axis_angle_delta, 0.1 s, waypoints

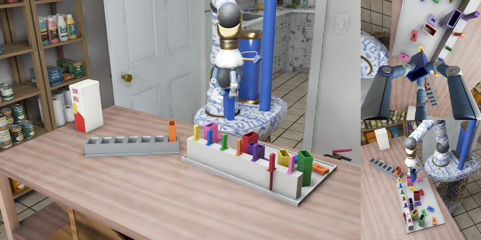R 414 231 1203, -2 1 -100, 97 -25 -2, 26, tips 0 -22 146, 18 10 146, -17 10 146. Base. Camera 1477 826 1611, -74 -56 -38, -59 81 -4

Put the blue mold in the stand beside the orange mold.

position: 6.1 -14.2 0.2; rotation: -0.12 0.02 -0.99 7.0; gripper: 1.1; thumb: 0.0 0.9 -0.3; index: -1.2 -0.7 -0.6; middle: 1.2 -0.7 -0.6
base: 0.0 -0.1 0.0
